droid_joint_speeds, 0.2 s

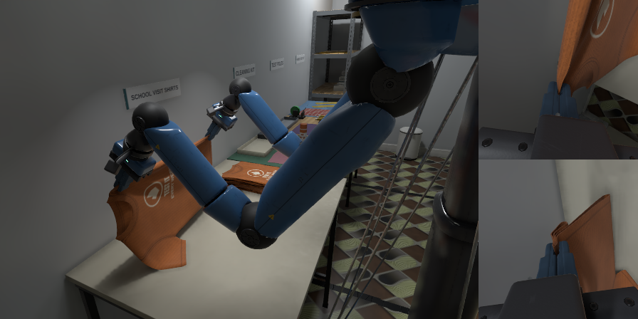R joints -4 28 110 -2 -102 93, 655 -184 295, 60 1 -80, -80 0 -60, 5. L joints 4 28 110 3 -102 -93, 654 247 292, 59 0 -81, -81 0 -59, 4. Torso joints 717. Base. Camera 79 704 619, 42 -83 -37, -90 -44 -3

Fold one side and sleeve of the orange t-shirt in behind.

[0.00, 0.08, 0.12, -0.02, 0.14, -0.01, 0.93, 0.00, 0.07, 0.13, 0.02, 0.14, 0.01, 1.00, 0.000, 0.000, 0.000, 0.00]
